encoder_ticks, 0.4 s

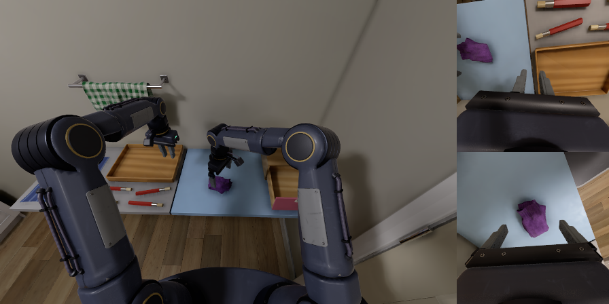R joints -22 57 13 73 -31 65 -13, 516 46 870, 0 0 -100, -87 50 0, 110. L joints -2 36 -5 73 -17 71 -7, 556 268 951, 0 -1 -100, 18 98 -1, 26. Torso joints 467. Base. Camera 55 4 1483, 70 2 -71, 3 -100 0
1794,2698,2193,2881,1694,2785,1901,110,2021,2459,1986,2879,1849,2856,1970,26,467,0,0,2048

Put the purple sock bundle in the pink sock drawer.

1797,2738,2206,2850,1680,2782,1836,110,2021,2459,1986,2879,1849,2857,1969,26,467,0,0,2048
